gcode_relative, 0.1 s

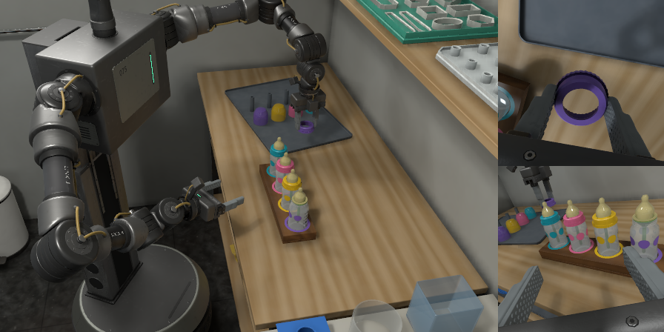R 439 -96 964, 44 87 -20, 89 -45 0, 88. L 542 371 933, 0 0 -100, 77 64 0, 53. Base. Camera 854 -1061 1855, -27 75 -61, 94 35 1

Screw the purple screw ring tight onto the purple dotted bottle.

T2 G91 G1 X4.6 Y-22.4 Z6.7 A0.1 B0.0 C2.7 S43.9
